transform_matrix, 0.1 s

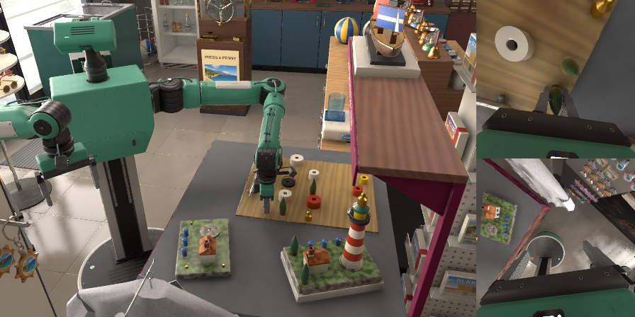R 565 -149 342, 0 1 -100, 19 -98 -1, 110. L 495 453 30, 0 0 -100, 90 -44 0, 24. Base. Camera 1501 -85 954, -78 33 -53, 41 91 -2
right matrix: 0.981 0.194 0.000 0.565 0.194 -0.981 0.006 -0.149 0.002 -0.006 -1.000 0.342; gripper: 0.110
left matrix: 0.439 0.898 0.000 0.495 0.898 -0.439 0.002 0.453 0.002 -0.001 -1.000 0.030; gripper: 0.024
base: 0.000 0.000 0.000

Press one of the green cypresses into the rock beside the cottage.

right matrix: 0.981 0.194 0.000 0.565 0.194 -0.981 0.006 -0.149 0.002 -0.006 -1.000 0.341
left matrix: 0.439 0.898 0.000 0.496 0.898 -0.439 0.002 0.451 0.002 -0.001 -1.000 0.046; gripper: 0.001
